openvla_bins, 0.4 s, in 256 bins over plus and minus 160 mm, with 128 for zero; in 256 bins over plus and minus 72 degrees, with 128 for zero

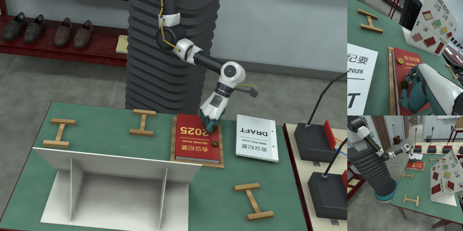R 141 52 1433, -10 75 66, -58 50 -65, 9, tips 16 30 106, 18 63 107, 6 45 63, -10 42 56, -22 41 51. Base. Camera 991, 11 -74 -66

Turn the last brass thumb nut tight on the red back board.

129 127 129 122 178 173 24 126 122 130 127 132 129 128 128 128 128 127 128 128 128 128 128 128 128
